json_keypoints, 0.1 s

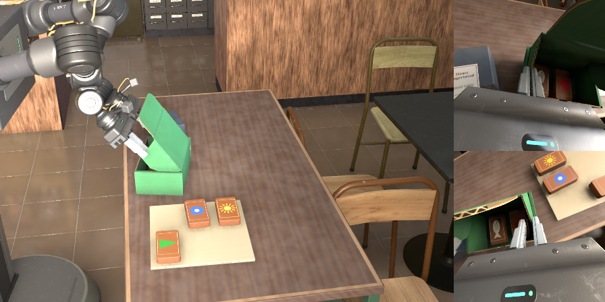R 532 -192 1002, 68 -5 -73, -9 -100 -1, 14. L 546 -1 986, 82 -6 -57, -7 -100 1, 2. Base. Camera 742 -1604 1824, 2 86 -50, 100 -2 0
{"right": {"points": [450.4, -185.4, 1090.0, 533.2, -174.7, 1002.1, 530.0, -208.9, 1001.7]}, "left": {"points": [447.9, 5.6, 1054.5, 545.5, -12.4, 986.2, 547.0, 9.7, 986.1]}, "base": [0.0, 0.0, 0.000]}

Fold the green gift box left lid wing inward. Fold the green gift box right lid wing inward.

{"right": {"points": [435.5, -185.4, 1106.9, 517.9, -177.3, 1018.9, 515.2, -206.5, 1018.5]}, "left": {"points": [448.3, 6.3, 1053.9, 545.6, -12.3, 985.2, 547.1, 10.7, 984.9]}, "base": [0.1, 0.0, 0.000]}
